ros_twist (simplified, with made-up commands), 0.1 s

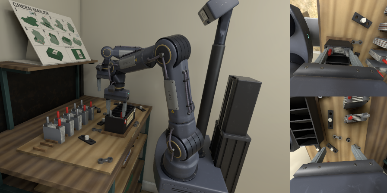R 528 -130 175, 0 0 -100, 100 -2 0, 84. L 392 60 125, 0 0 -100, 100 -2 0, 69. Base. Camera 131 786 449, 16 -94 -29, -98 -20 10

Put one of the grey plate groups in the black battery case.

right_twist: {linear: {x: 0.000, y: 0.000, z: 0.000}, angular: {x: 0.00, y: 0.00, z: 0.00}}
right_gripper: {position: 0.084}
left_twist: {linear: {x: -0.001, y: -0.001, z: -0.024}, angular: {x: 0.00, y: 0.00, z: 0.00}}
left_gripper: {position: 0.084}
cmd_vel: {linear: {x: 0.000, y: 0.000}, angular: {z: 0.00}}
